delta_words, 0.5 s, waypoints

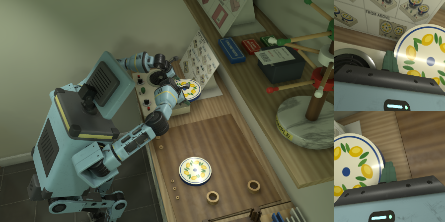R 52 1307 1379, 54 83 15, 22 3 -98, 0. L 1 1297 1598, 53 83 17, 26 3 -97, 0. Base. Camera 1420, -4 70 71, 100 6 0

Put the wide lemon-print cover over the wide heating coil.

R left 3 up 1 away 5 tipaway 1 ccw 1 L right 2 up 1 near 7 tipnear 1 cw 1 open 1 B502505515
